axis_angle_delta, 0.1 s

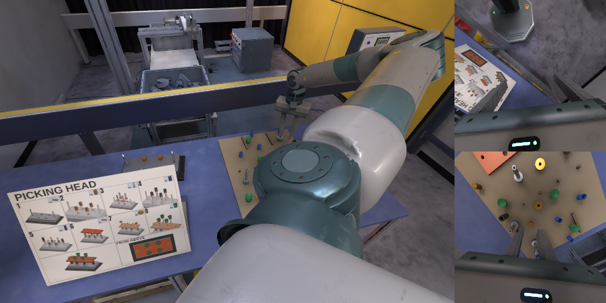R 193 -828 118, 0 0 -100, 100 0 0, 35. L 498 155 367, 0 0 -100, 0 100 0, 128. Base. Head -62 45. Camera 91 -75 719, 33 -63 -70, -89 -46 0

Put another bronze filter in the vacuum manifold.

right position: 0.1 0.0 -3.5
left position: 0.0 0.0 0.0; rotation: -0.64 -0.77 -0.04 0.1
base: 0.0 0.0 0.0
